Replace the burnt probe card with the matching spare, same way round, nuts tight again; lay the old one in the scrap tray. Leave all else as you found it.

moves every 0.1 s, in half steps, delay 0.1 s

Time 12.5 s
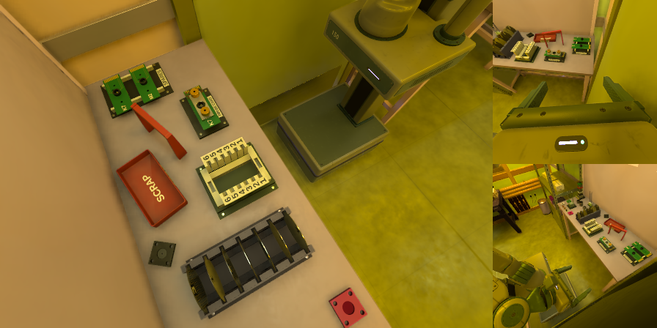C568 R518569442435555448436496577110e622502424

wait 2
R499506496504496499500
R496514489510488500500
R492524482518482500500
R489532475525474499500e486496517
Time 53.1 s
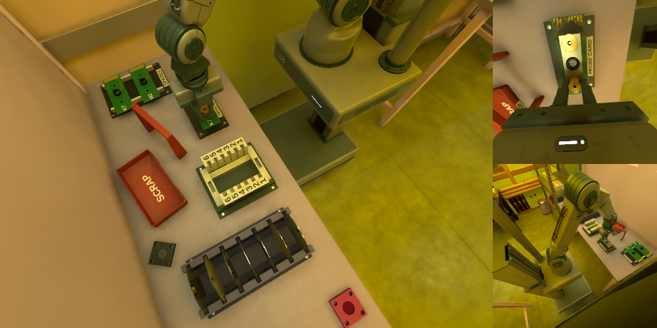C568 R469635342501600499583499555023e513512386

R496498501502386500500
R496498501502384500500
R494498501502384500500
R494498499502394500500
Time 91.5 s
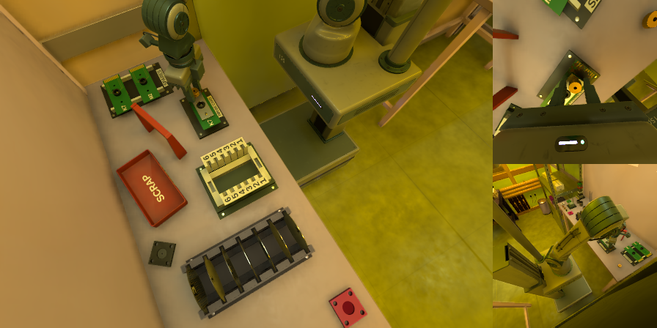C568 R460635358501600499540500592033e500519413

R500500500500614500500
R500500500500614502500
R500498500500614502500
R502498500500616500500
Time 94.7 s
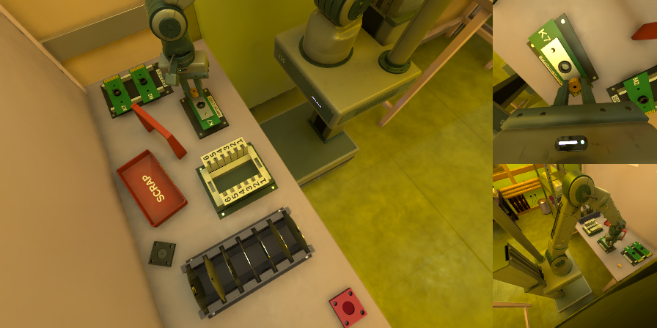C568 R460635358501600500401501486022e517512380

R500498500500384500500
R500498500500384500500
R500498500500386500500
R500498500500386500500e487500530
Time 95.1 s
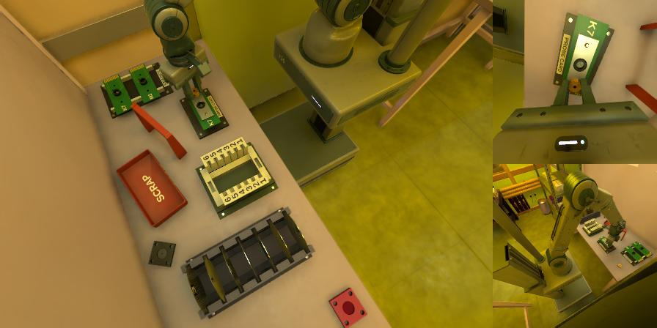C568 R460635358501600499444500417022e515512385

R498498500502386500500
R498498500502386500500
R498498500500384500500
R498498500502384500500
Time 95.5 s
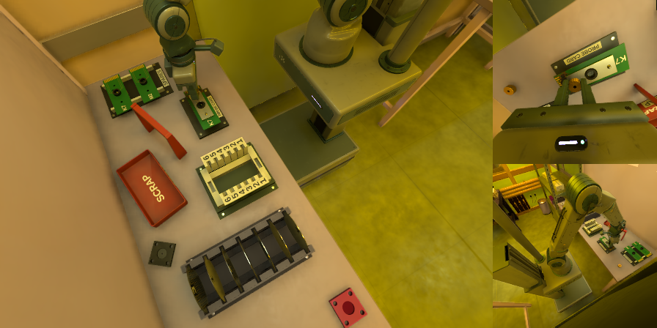C568 R460635358501600499523499403022e512512391

R498498500502386500500
R498498500502386498500e484506533
R498498500502386498500
R498498500502386500500
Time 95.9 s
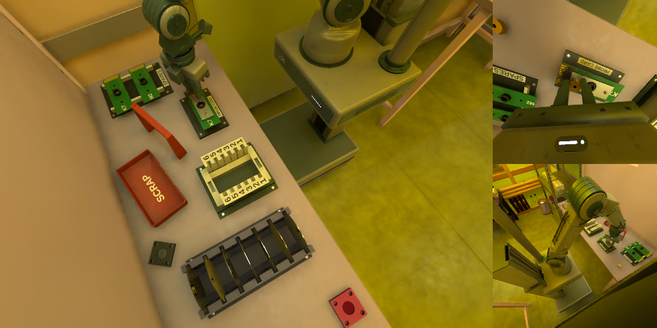C568 R460635358501600499588499452022e509513397

R498498500500386500500
R498498500500384500500
R498498500500384500500
R498498500502386500500
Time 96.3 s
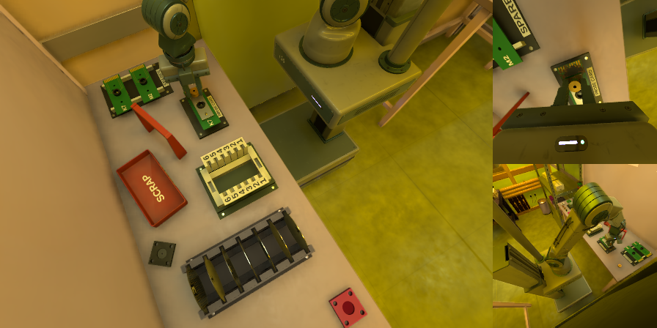C568 R460635358501600499594499533022e506515403

R498498500502386500500e477516538
R498498500502386498500
R498498500500386498500
R498498500500386498500
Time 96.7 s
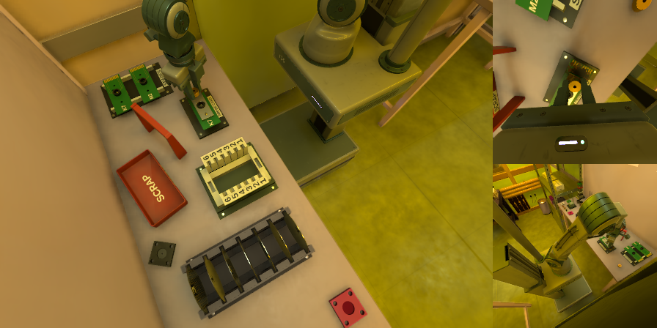C568 R460634358501600500539500592022e502518411

R498498500500384498500
R498500500502392498500
R498498500502432500500
R498500500500474500500
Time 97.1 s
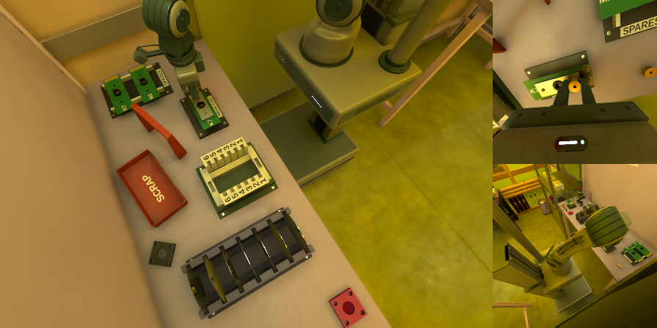C568 R460634358501600499463501593022e497523419

hold
hold
R498500500500548500511
R498502500500594500500
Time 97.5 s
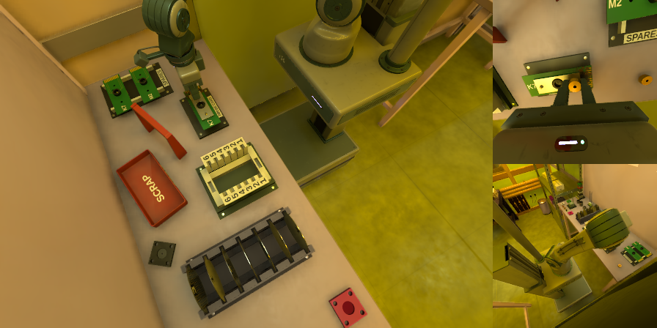C568 R460634358501600499461501592022e496523420

R498504500500616500500
R502504500500616500500
R502502500500614502500e520482464
R502500500500614502500
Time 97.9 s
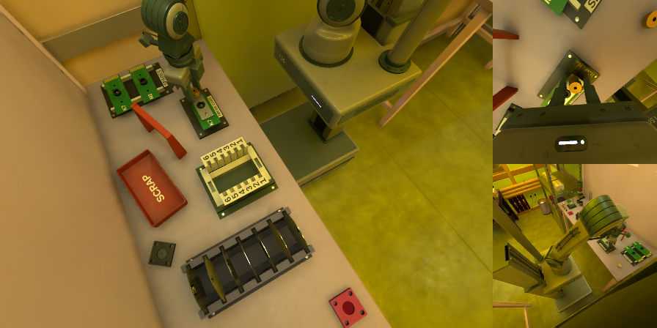C568 R460635358501600499540500591033e500519412

R500500500500614500500
R500500500500614500500
R500500500500614502500
R502498500500616502500
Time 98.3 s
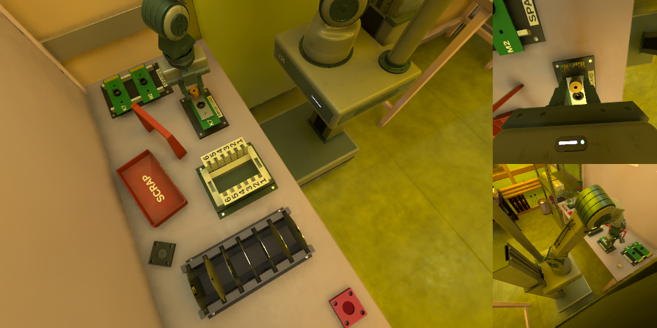C568 R460635358501600500595499532033e504516405

R502498500498616500500
R500498500498614500500
R500500502500614500500
R500500500500614500500
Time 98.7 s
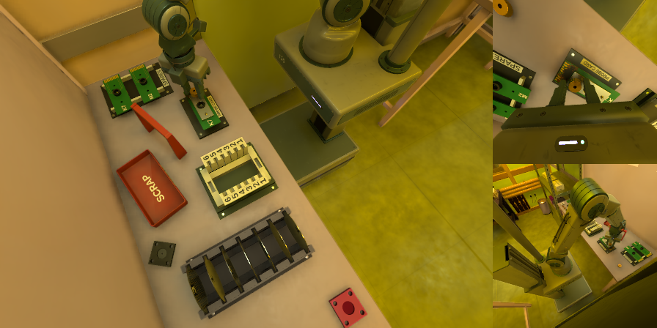C568 R460635358501600499587499451033e508513398

R500498498500614502500
R500498500500614502500
R502500500500614500500
R500500500498614500500
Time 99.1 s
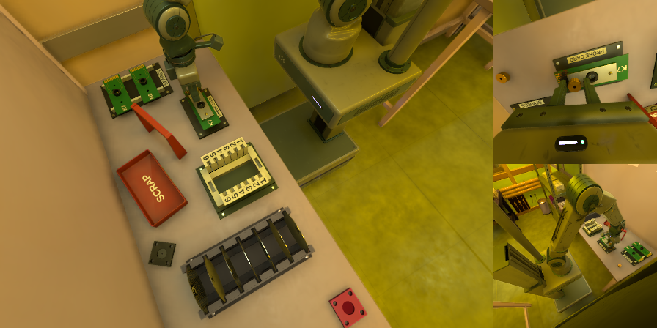C568 R460635358500600500523500403033e512512391

R500500500498614500500
R500498500500614500500
R500500500500614500500
R500500500500614500500
